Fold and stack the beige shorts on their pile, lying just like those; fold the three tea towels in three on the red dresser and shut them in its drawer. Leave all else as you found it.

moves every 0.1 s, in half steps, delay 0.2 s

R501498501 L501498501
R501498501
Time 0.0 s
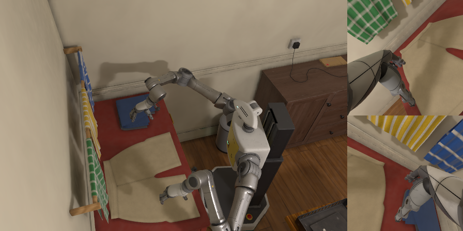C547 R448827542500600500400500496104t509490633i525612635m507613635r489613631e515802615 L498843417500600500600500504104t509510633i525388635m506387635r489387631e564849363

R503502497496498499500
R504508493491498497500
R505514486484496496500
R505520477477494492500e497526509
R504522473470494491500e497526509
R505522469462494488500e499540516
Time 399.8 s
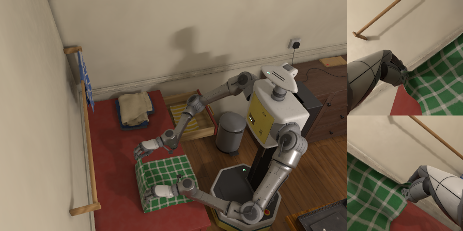C547 R445852485439575475430434472000t520555629i518564636m506557633r489557632e537831581 L464853422435575489574566513000t520444630i522435636m506443634r489446631e593828392

R541528512t502522487 L541528512t502476486e528520502
R541530512t502522487 L541532512t502476486
R541532512499500501500t502522487 L540534510t502476486
R538534512t502522487 L540534510t502476486
R537538511t502522487e524518509 L538536509t502476486
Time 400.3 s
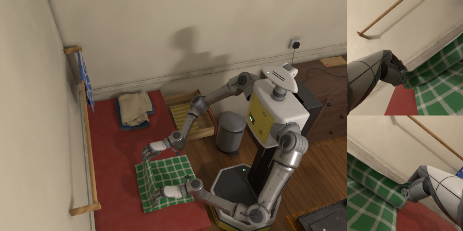C547 R456860488439575475430434472000t520555629i518564636m506557633r489557632e544837586 L475860425434575488573567513000t520444630i522435636m506443634r489446631e602833391

R537540511t502522487 L537540511t502476486
R534540511t502522487 L533540509t502476486
R530538509t502522487 L531538508t502476486e520516508
R524532507t502522487 L526532505t502476486e516512507
R519524507t502522487 L518526504t502476486e510510507
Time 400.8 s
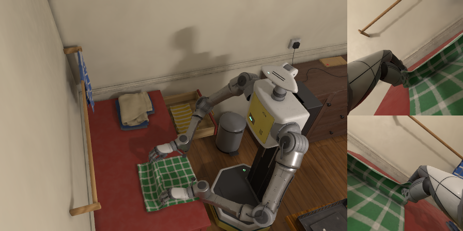C547 R466871491438574475431433472000t520555629i518564636m506557633r489557632e553843589 L484871428434575488573567513000t520444630i522435636m506443634r489446631e610840393

R514518505t502522487 L513518504t502476486e506508506
R509512503t502522487 L509510503t502476486e503504506
R504504501t502522487 L504504501t502476486e500502503
Rt502522487 Lt502476486e499500501
Rt502522487 Lt502476486
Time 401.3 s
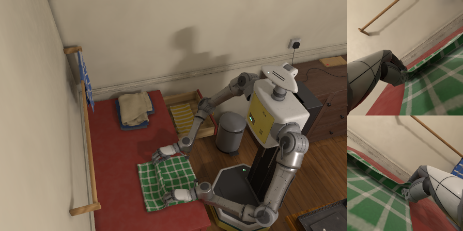C547 R469876492438575475431433472000t520555629i518564636m506557633r489557632e557846590 L488876429434575488573567513000t520444630i522435636m506443634r489446631e614842394

Rt502522487 Lt502476486
Rt502522487 Lt502476486
Rt502521488 Lt502477486i499526489m500508496
R501496501t500513493i504480492m500497499r500502500 L501496501t501486492i500522492m500505498r500498500
R501494501t498497501i505489497m501502501r500505500 L501494501t498502500i501512496m501500500r500495500
R503492500t496481505i506501499m501509502r500509499 L503492503t497517504i501501499m500493501r500491500
R504492498t497482506i503498500m501505502r500505500 L504492504t497515505i499503499m500495502r500495500
R508492500t496480505i502503500m500506501r500506500 L509492505t496521505i499500499m500491502r500494500
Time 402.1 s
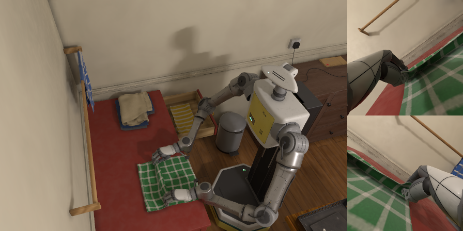C547 R469876492438575475431433472000t520555629i521564636m506558634r489558632e557846590 L488876429434575488574567513000t520446630i526436636m506443634r489444631e614842394

R514492503t499492501i501502500m500502500r500502500 L511492505t498511502m500496501r500498500
R518492504t499495500i501505500m500504500r500505500 L517492505i500495500m500495500r500495500
R523492505t500502499i500501500m500499500r499500500 L521492507t500499499i500499500m500500499r500499500
R524494507t500499500i500503500m500502500r500503500 L524492509t500501499i500496500m500498499r500496500
R527492507i500501500r500501500e506500511 L527492509t500500499i500499500m500499500r500498500e513500493
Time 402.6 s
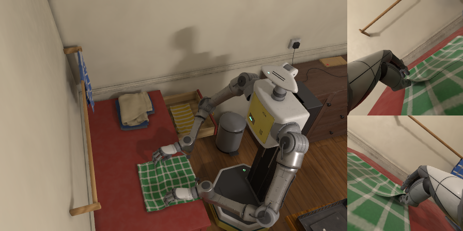C547 R472874492438575475431433472017t516533635i525566635m507566635r489567631e558846591 L490875430435575488574567513015t516466635i525436635m506435636r489436631e616842394

R527490507t499496500i500505500m500505500r501505500 L527490509t499504500i500495500m500495500r500495500e513498493
R527490507t499493500i500507500m500508500r500507500 L526488508t499506500i500493500m500493500r500493500e514500494
R517492505t499492500i500509500m500509500r500509500 L517492505t498509500i500490500m500490500r500490500e508500497
Lt499508500i500492500
hold
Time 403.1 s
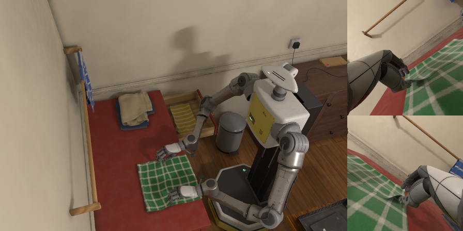C547 R479872494438575475431433472025t515530634i525571635m507571635r489572631e560847595 L496872432434575488574567513022t515468634i525430635m506430635r489429631e620843392

hold
R503498500
hold
R503498500
R503498500 L500496500
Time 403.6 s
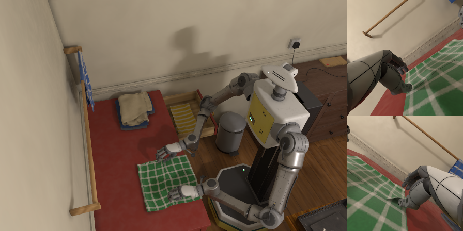C547 R479872494438575475431433472037t514524634i525578635m507578635r489578631e561847595 L497872432434575488574567513038t514476634i525422635m506423635r489422631e621842392

hold
L501498501
hold
hold
R508496500t500499500m500501500 L509496503m500499500
R516496501501500499500 L516496504t500502500i500498500m500498500r500498500
